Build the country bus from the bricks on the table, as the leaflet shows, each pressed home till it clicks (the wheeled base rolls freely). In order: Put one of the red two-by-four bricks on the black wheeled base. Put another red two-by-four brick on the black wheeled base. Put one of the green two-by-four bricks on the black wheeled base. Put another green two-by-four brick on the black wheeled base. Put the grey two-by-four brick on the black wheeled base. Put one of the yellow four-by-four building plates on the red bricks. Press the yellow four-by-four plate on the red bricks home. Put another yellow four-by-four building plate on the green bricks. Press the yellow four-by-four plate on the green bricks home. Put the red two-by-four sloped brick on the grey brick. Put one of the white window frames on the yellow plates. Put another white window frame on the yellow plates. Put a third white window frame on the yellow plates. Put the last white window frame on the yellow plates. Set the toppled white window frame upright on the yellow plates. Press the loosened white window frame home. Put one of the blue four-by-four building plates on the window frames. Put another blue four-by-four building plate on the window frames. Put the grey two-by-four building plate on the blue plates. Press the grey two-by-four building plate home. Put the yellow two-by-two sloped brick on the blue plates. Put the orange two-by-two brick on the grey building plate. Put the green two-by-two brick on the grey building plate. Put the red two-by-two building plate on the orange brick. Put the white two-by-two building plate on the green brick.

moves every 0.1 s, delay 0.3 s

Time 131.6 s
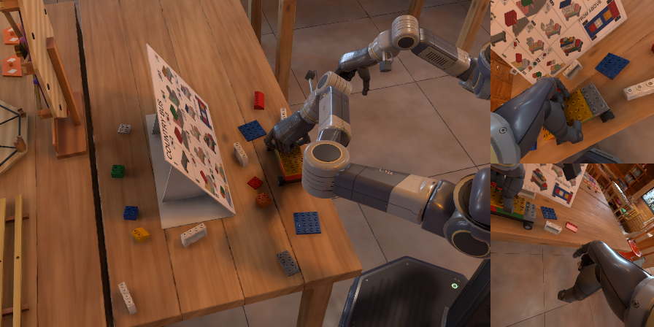C550 R576755535500600500405500530055t515499624i515594625m506544574r490540566l478539559e668744533 L531770490506600503597493522034t515489611i516424605m506456567r490459560l479459554e544705418

L501498498t499505507i499496507
L501496498t500507509i499490516m500500502r500500502l500500502
L500493498t500505508i499487518m500501504r500500503l500502503
L500492498t502503505i500486515m500501505r500500503
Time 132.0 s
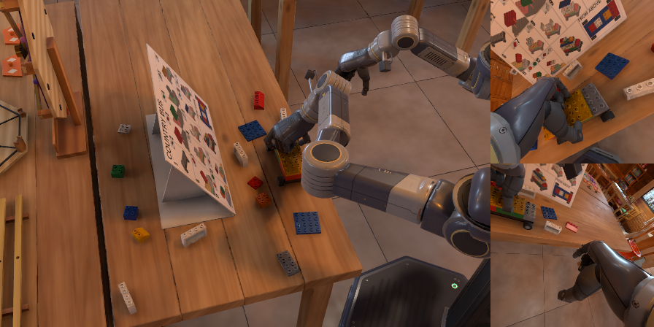C550 R576755535500600500405500530055t515499624i515594625m506544574r490540566l478539559e668744533 L532769490507600503597492522036t515491614i516424606m506456568r490459560l479459554e543705418

L500494497t502499502i501488507l501501503
L499492498t502500501i501494501m500500502r500500502
L505489500501500498500i500499498m500500501r500500502
L512493502501500496500t499501500i499498498m500500501l500500501e501494502
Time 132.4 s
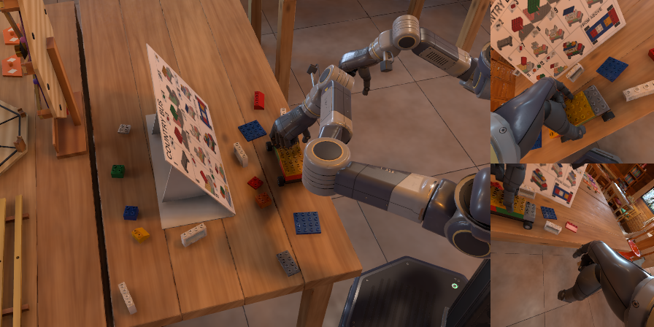C550 R577755535500600500405500530055t515499624i515594625m506544574r490540566l478539559e668744533 L532765490507600503597493522049t516498624i515411627m506457572r490459563l478461557e543703417

L515496503500500495500t498500500r500501501l500500501e503497506
L515498503500500495500r500501501
L515499503501501495500
L515498503501501495500
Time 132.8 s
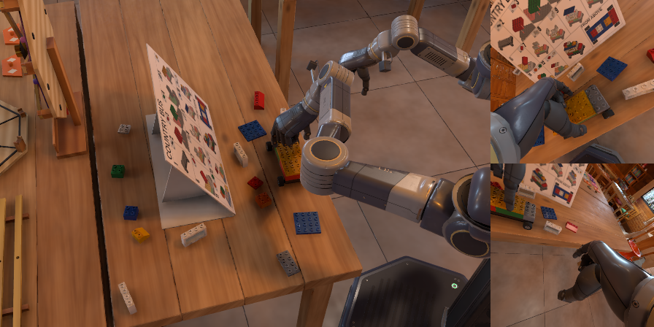C550 R576755535500600500405500530055t515499624i515594625m506544574r490540566l478539559e668744533 L534762490510599504597489522050t517498624i516410626m506457574r490459565l479461559e543701417

L511500502
L505505500500500499500
L501508499
L499509499
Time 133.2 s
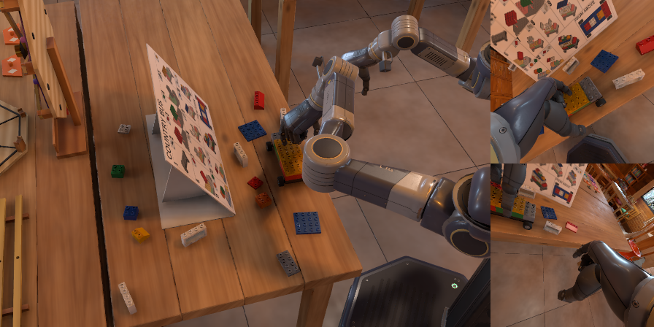C550 R576755535500600500405500530055t515499624i515594625m506544574r490540566l478539559e668744533 L541761492518598504596482521050t515498624i515409626m506457574r490460566l479461559e544702419

L500510498
L501513498i500498500
L501514498
L501513498i500497500
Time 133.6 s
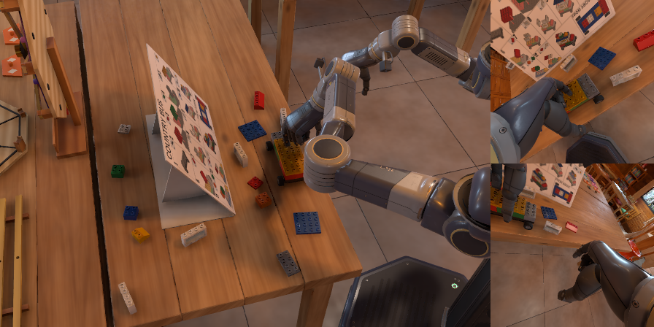C550 R576755535500600500405500530055t515499624i515594625m506544574r490540566l478539559e668744533 L541763493517598504596482521049t515498624i515411625m506457574r490460566l479461559e544703419

L502507498i500496500
L502499497i500495500e499498499
L501494498i500495500e498493497
L500490498e499495499
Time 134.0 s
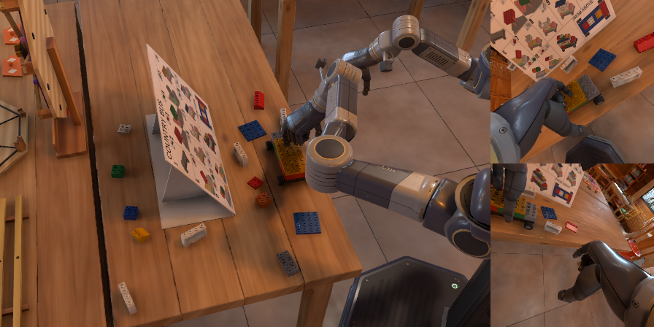C550 R577755535500600500405500530055t515499624i515594625m506544574r490540566l478539559e668744533 L541764493515599505596485521048t515498624i515412625m506457574r490460566l479461559e545703420

L501491498i501497500e499497498
Li501500500
Li500502500
hold
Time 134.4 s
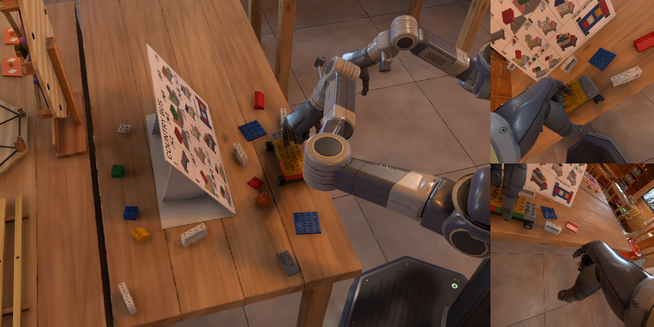C550 R576755535500600500405500530055t515499624i515594625m506544574r490540566l478539559e668744533 L541762493518598504596482521051t515498624i515407625m506457574r490460566l479461559e544701419

hold
Li500501500
L501499498
hold
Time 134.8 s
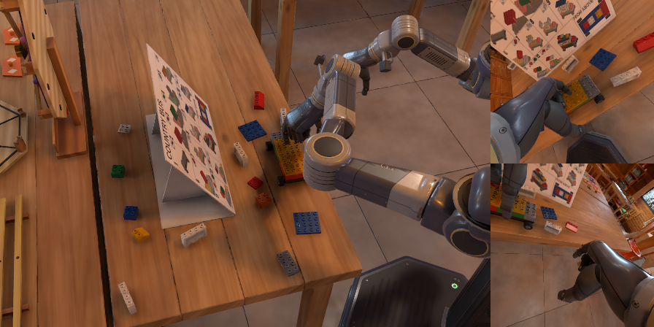C550 R576755535500600500405500530055t515499624i515594625m506544574r490540566l478539559e668744533 L542761493518598504596481521050t515498624i515408625m506457574r490460566l479461559e544701419

hold
L498494493500502500500t500499500i500501500
L495489486500504501500t500496500i500504500
L489488475500507502500t501500500i500501500
L484490466500510502500t500501500
L481493459500512503500t500501500e483492455
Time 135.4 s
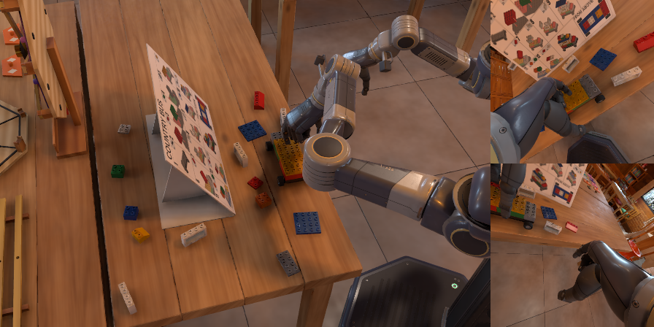C550 R576755535500600500405500530055t515499624i515594625m506544574r490540566l478539559e668744533 L541760492518598504596481520050t515498624i515409625m506457574r490460566l479461559e543701418

L479495455500512503500e485492449
L479497453499512503500e489495446
R500499499 L479498453500511503500e494497446
R495500500500503500500 L479499454500511502500e498498442
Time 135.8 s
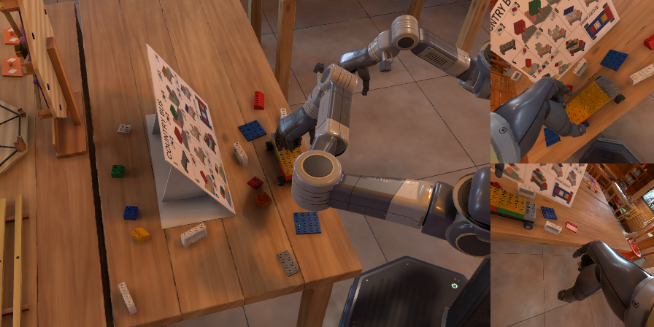C550 R576755535500600500405500530055t515499624i515594625m506544574r490540566l478539559e668744533 L535756478515599501599485507048t515497625i515410625m506457574r490460566l479461559e537698402

R489500501500506500500 L479499454500512502500e503499441
R483500503500511500500 L478500453500512503500e508499441
R478500504500516500500 L478500453501512503500
R472500505501518500500 L479500453501512503500
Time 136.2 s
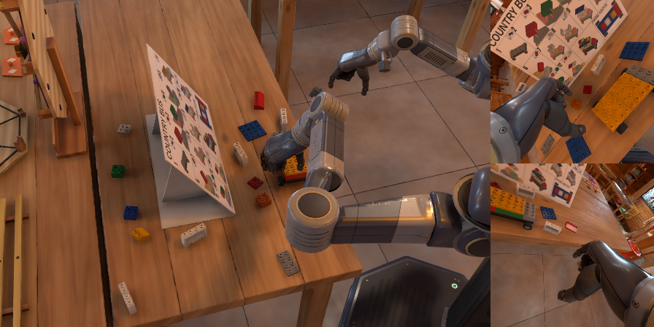C550 R575755535500600500405500532055t515499624i515594625m506544574r490540566l478539559e667744533 L525755458511599499599489490048t515497624i515410625m506457574r490460566l479461559e534696378

R467501506501518500500 L479500453501511503500
R465501507500518500500e457491511 L479500454501511502500e527497450
R465501507500519500500e456490509 L479500455501512502500e529496455
R465500508501519501500e456489504 L481499459501512503500e529500462
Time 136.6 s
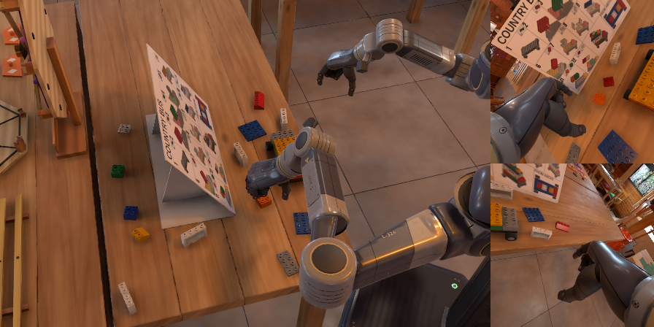C550 R566756537500600500414500551055t515499624i515594625m506544574r490540566l478539559e656742537 L515755438506600498596494471048t515497624i515410625m506457574r490460566l479461559e539697352

R464501507501518501500e457488499 L484499465501511503500e526503470
R464502507501518500500e457488496 L489500473501508502500e519503480
R465503507501518500500e457488493 L493500482501505501500e512502488
R465504508500518501500e458487490 L497500491
